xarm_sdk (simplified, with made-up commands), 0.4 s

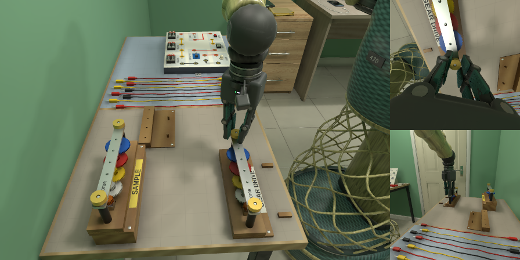R 635 137 104, 0 0 -100, 80 -60 0, 21. Camera 817 577 499, -14 -75 -65, -98 18 1
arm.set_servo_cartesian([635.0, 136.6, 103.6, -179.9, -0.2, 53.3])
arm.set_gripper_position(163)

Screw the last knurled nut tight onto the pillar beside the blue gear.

arm.set_servo_cartesian([634.7, 137.2, 104.1, -179.8, -0.2, 13.2])
arm.set_gripper_position(133)
